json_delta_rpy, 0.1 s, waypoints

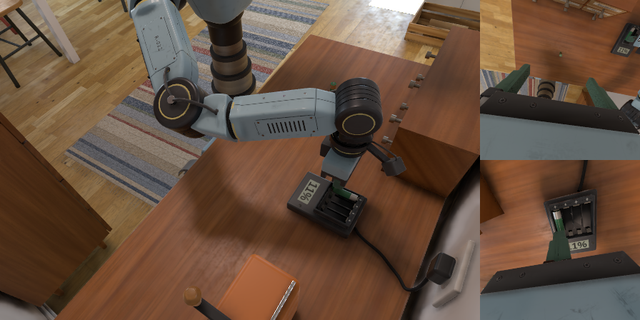R 530 -330 63, 0 0 -100, 1 -100 0, 0. L 421 -32 340, 0 0 -100, 0 -100 0, 110. Camera 620 -714 640, -41 45 -79, 82 56 -11

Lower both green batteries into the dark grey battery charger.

{"right": {"position": {"x": -8.7, "y": 9.5, "z": 17.9}, "rotation": {"roll": -0.2, "pitch": -5.2, "yaw": 4.5}, "grip": 0.36}, "left": {"position": {"x": -0.5, "y": 0.0, "z": 0.3}}}
